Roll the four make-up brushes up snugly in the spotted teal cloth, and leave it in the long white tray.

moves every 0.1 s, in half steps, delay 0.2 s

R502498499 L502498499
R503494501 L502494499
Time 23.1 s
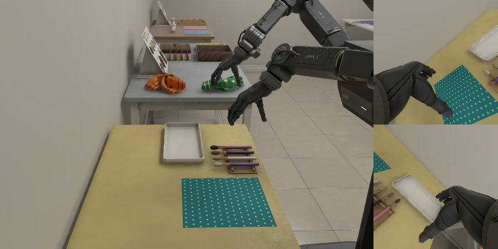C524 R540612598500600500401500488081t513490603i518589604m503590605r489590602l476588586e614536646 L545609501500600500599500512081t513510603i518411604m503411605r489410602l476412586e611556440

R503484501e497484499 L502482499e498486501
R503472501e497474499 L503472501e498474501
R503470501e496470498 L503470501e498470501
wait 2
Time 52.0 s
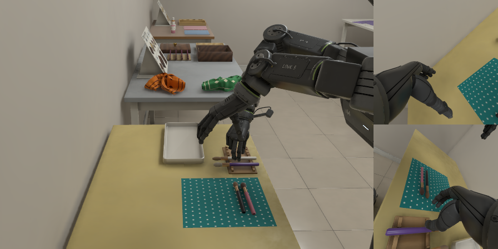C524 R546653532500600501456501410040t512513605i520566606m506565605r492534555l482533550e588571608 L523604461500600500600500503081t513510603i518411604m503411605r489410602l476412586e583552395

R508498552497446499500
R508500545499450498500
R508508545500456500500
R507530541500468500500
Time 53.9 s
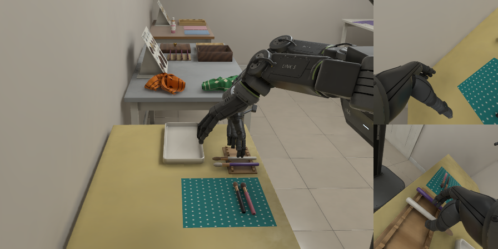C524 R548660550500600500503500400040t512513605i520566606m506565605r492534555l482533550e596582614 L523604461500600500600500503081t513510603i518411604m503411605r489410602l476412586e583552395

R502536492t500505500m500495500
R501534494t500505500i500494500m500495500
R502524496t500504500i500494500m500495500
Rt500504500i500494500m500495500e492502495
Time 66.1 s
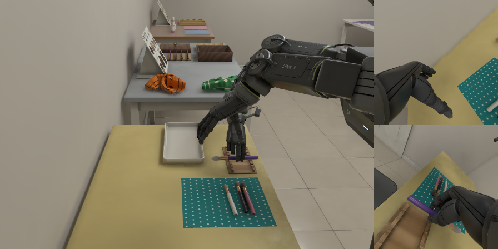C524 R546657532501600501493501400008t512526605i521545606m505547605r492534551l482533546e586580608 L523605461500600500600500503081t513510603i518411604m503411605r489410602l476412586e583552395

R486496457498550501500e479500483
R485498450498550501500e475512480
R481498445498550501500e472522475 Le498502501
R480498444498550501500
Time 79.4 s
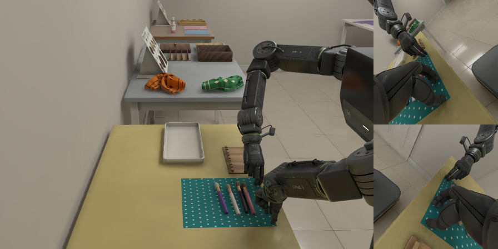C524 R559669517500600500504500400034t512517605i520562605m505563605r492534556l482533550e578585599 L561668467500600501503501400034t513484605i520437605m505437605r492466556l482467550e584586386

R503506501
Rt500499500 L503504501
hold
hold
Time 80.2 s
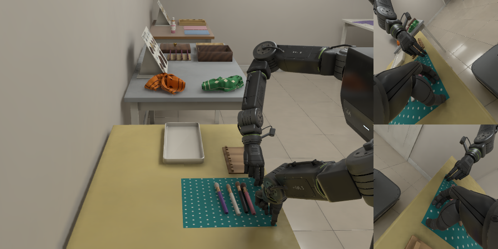C524 R559669517500600500504500400034t512516604i520562605m505563605r492534556l482533550e578585599 L561669467500600500503500400034t513484604i520437605m505437605r492466556l482467550e584586386

R503504498t500505500i500496500m500495500 L502504503t500495500i500504500m500505500
R502504496i500496500 L502502506
R502504492i500496500m500495500 L501502509t500495500i500504500m500505500
R502504492t501505500i500496500m500495500 L501502509t500495500i500504500m500505500
R503504491t501505500i500496500m500495500 L501504509t500495500i500504500m500505500
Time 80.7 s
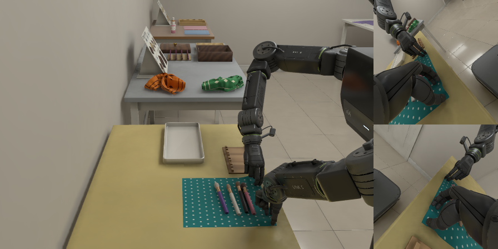C524 R559669517500600500504500400028t512518605i520558605m505558605r492534556l482533550e577585599 L561669468500600500503500400028t512482605i520441605m505442605r492466556l482467550e584586387

R503504491t501506500i500496500m500495500 L502502511t500494500i500504500m500505500
R503504491t500506500i500495500m500495500 L502504511t500494500i500504500m500505500
R502504492500500500500t500507500i500495500m500495500 L502502511t500493499i500504500m500505500
R502504492t500507499i500495500m500495500 L502502511t501493499i500504500m500505500
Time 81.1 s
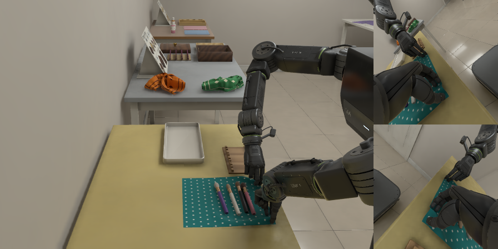C524 R559669516500600500504500400021t512520605i520554605m505553605r492534556l482533550e576585598 L561669469500600500503500400021t512480605i520445605m505447605r492466556l482467550e583586387

R501504490t501508499i500495500m500495500 L502504511t501492499i500504500m500505500
R502504489t501508499i500495500m500495500 L502502511i500505500m500505500
R503502491i500495500m500495500 L501502509t500496500i500504500m500505500
R503502493t500505500i500495500m500495500 L503504508t500496500i500504500m500505500
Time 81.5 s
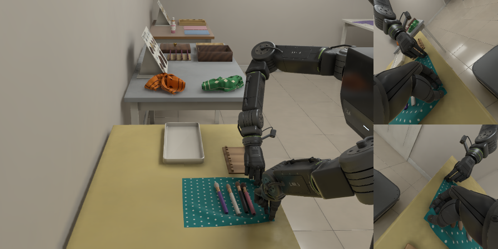C524 R559669514500600500504500400008t512526605i520548605m505546605r492534556l482533550e575585597 L561669471500600500503500400009t512474604i520451605m505454605r492466556l482467550e582586388

R502504496t500504500i500495500m500495500 Lt500496500i500504500m500505500
Rt500504500i500495499m500495500 Lt500495500i500504500m500505500
Rt500506500 L503502501t500494500i500505500
Rt500507500i500497499 Lt500493500i500505499
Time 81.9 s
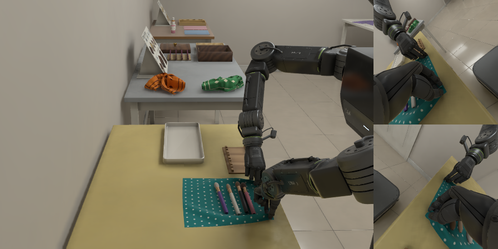C524 R559669513500600500504500400000t513531605i520542605m505541606r492534556l482533550e575585596 L561669472500600500503500400001t512471605i520456605m505459605r492466556l482467550e581586389

Rt500508497i499497499m499496498l500500499 Lt500492499i500504499
Rt501515494i498494497m499493496r500500498l500500498 Lt501492498i500501500m499504499r500500499
Rt502520492i496491496m499490495 Lt501486495i498504498m499507496r500500498l500500499
Rr500500497l501500498 Lt502480493i497507497m498509495r500500497l500500498
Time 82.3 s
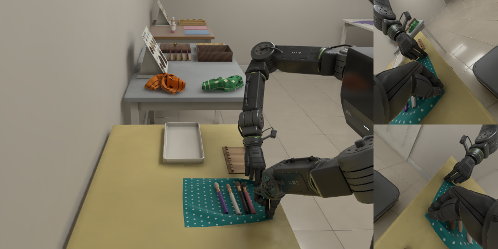C524 R559669513500600500504500400000t513531606i520540605m505540606r492534556l482533550e575585596 L561669472500600500503500400000t512470606i520460605m506460606r492466556l482467550e581586389

Rm499491495l501500498 Lt502479492
Rr500500498 L503504501m497509495r500500498l501500498
Rr500500498l500500498 Lr500500498l501499498
Rr500500498l500500498 Lr500500498
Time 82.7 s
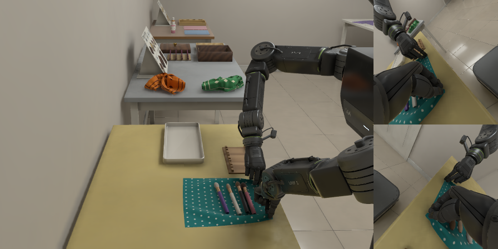C524 R559669513500600500504500400000t512532605i519539605m504539606r492533552l483533547e575585596 L561669472500600500503500400000t513469606i519461605m507460606r492466553l482467548e581586389

Rr500500498 Lr500500498l500500498
Rr500500498l500500498 Lr500500498l500500498
Rr500501498 Lr500500498
Rt502519493l500501498 Lt501480493r500500498l500500498
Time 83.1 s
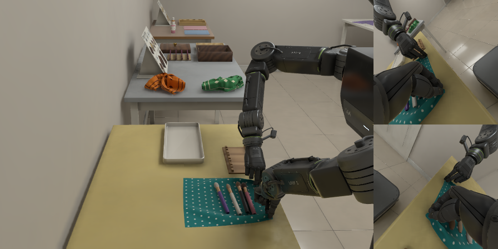C524 R559669513500600500504500400000t513532605i519539605m505539606r492533550l482533545e575585596 L561669472500600500503500400000t513469606i519461605m507460606r492466550l482466545e581586389

R499498503501500497500t501517494i499493497m500493496r500501499 L499496498499500496500t501482494i499505498m498508496r500499498l500499498
R495486503500500493500t501515495r499501499 L495486496500500493500t501483494m498507496
R492476505501502490500i499494497m499494496l500501499 L490476495500500488500t501484495i499504498
R492468505500502488500t500514496i497495498m498494497 L490468495500500488500t501485495m498507496r499499499
R496472505i497495498r500501499 L492472495501500490500t501486495
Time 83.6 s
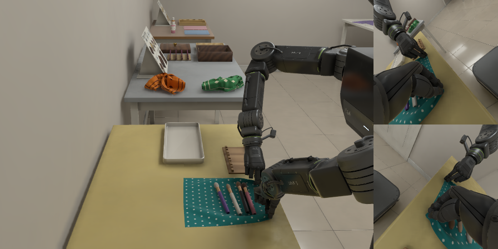C524 R559669513501600501504500400000t514532605i521539605m507539606r492534548l482534543e575585596 L561668471501600500503500400000t513469606i520461605m507460606r492466548l482466543e581586389

R498482504498500494500t500513496
R500492500 Lt500487496i499504499m498507497r500499500
R500498500t500512496l500500501
Rm499494497
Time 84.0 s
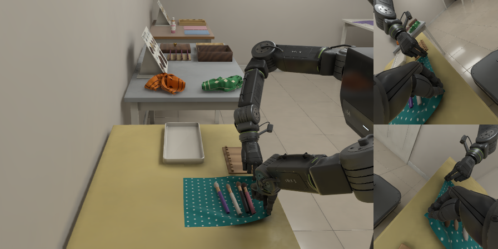C524 R558664514506600500503500400000t513532606i521540605m506540606r491535547l482535542e576585597 L559664471507600500503500400000t513469606i520460605m507460606r491465547l482465543e582585388

hold
Rr500500501
Ll500500501
hold
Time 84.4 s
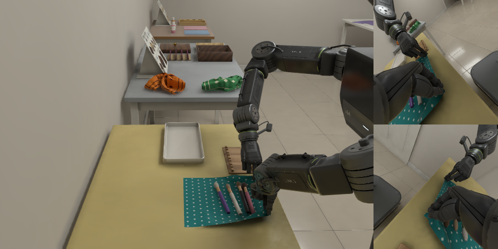C524 R557664514507600500503500400000t514532606i521539605m506540606r492536547l481535543e576585597 L559664471507600501503500400000t513470606i520461605m507460607r492464547l482465543e582585388

hold
hold
hold
hold
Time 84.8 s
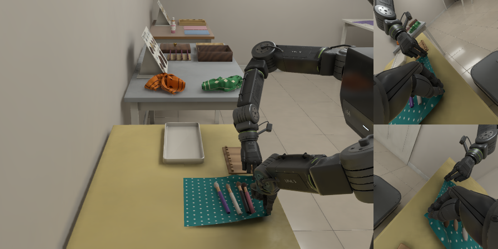C524 R557664514507600500503499400000t514532606i521539605m506540606r492536548l481535543e576585597 L559664471507600501503500400000t513470606i520461605m507460607r491464548l482465544e582585388

hold
hold
hold
hold
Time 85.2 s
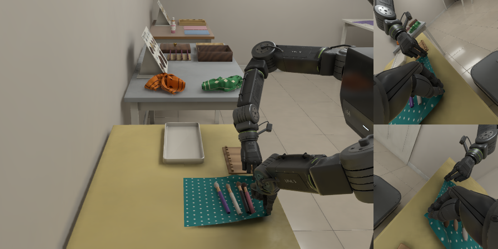C524 R557664514507600500503499400000t514532606i521539605m506540606r492536548l481535543e576585597 L559664471507600501503500400000t513470606i520461605m507460607r491464548l482465544e582585388

hold
hold
hold
hold
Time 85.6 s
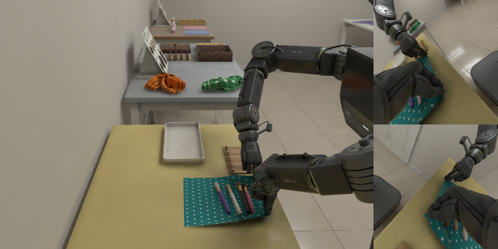C524 R557664514507600500503499400000t514532606i521539605m506540606r492536548l481535543e576585597 L559664471507600501503500400000t513470606i520461605m507460607r491464548l482465544e582585388

hold
hold
hold
hold
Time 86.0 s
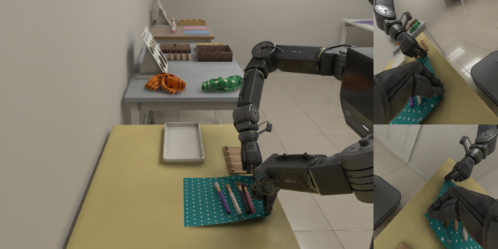C524 R557664514507600500503499400000t514532606i521539605m506540606r492536548l481535543e576585597 L559664471507600501503500400000t513470606i520461605m507460607r491464548l482465544e582585388

hold
hold
hold
hold
hold
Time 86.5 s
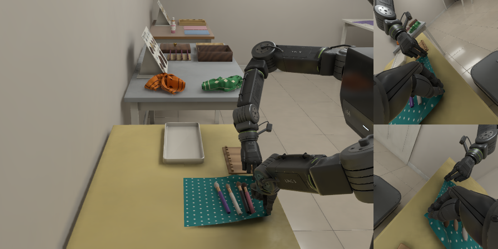C524 R557664514507600500503499400000t514532606i521539605m506540606r492536548l481535543e576585597 L559664471507600501503500400000t513470606i520461605m507460607r491464548l482465544e582585388

hold
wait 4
R481490500502500492500 L480490499499500491500
R460478500502500482500 L459480496500500481500
R441472500503500472500 L439472494499500472500
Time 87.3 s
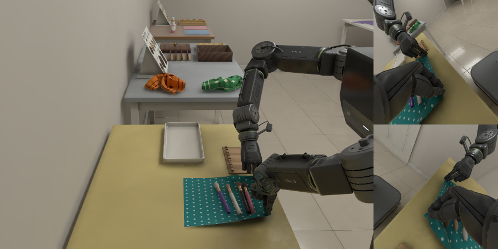C524 R557664514508600500503500400000t514532606i521539605m507540606r492536548l481535543e576585597 L559664471508600500503500400000t513470606i520461605m507460607r491464548l482465544e582585388

R431470500502500470500e472510461 L430472495501500468500e470510534
R425478499501500468500 L426478496501500468500
R422486498501500468500 L424486497501500468500
R422496498501500468500 L424496497501500468500
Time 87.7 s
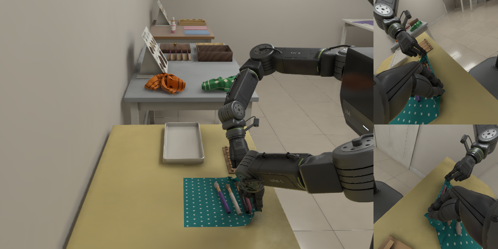C524 R549661514521598502503501400000t514532606i521539605m507540607r492536548l481535543e573586594 L550661470521598500503499400000t513469606i520460605m507460607r491464548l482465544e580587391

R422504498501500468500 L422504498501500468500
R424512497500500471500 L424512497503498472500
R427518497501500476500 L427518497501498476500
R431522497501502480500 L432522499501498480500
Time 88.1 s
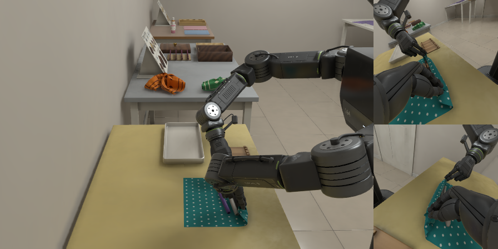C524 R535660514539592502504501400000t514532606i521539605m507540607r492536548l481535543e566592581 L537660469540592501503499400000t513469606i520460605m507460607r491464548l482465544e572592403

R440520496501502483500 L440522499501500483500
R460516497 L460516500
R480508499501500494500
L494502499499500498500
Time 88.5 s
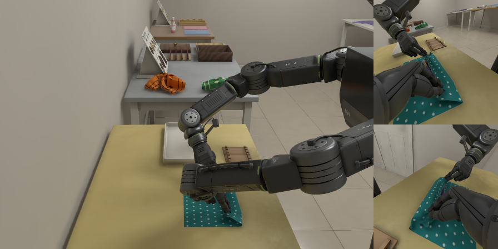C524 R526663513549587502503500400000t514532606i521539605m507540607r492536548l481535543e562599567 L527663469549587502504500400000t513469606i520460605m507460607r491464548l482465544e567599417

R501500502 L502500499
hold
hold
hold
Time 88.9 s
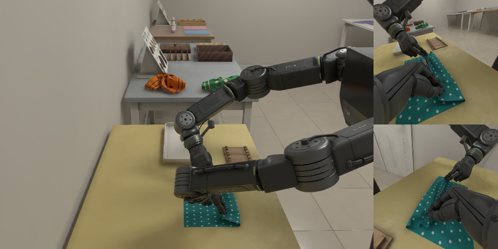C524 R525664513550587502503500400000t514532606i521539605m507540607r492536548l481535543e562599565 L526664469550587502504500400000t513469606i520460605m507460607r491464548l482465544e566599419

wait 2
R496498501 L499498498
R488500500e493502467 L494500499
R486504500499500498500e485494448 L492502498
R484502501e485484440 L492502498
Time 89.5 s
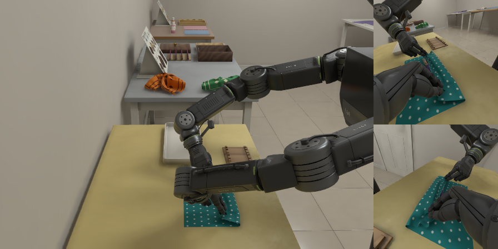C524 R524664513550587502503501400000t514532606i521539605m507540607r492536548l481535543e562600564 L526664469550587502504500400000t513469606i520460605m507460607r491464548l482465544e566600419

R485500503e488484448
R489496502
L502498499
hold
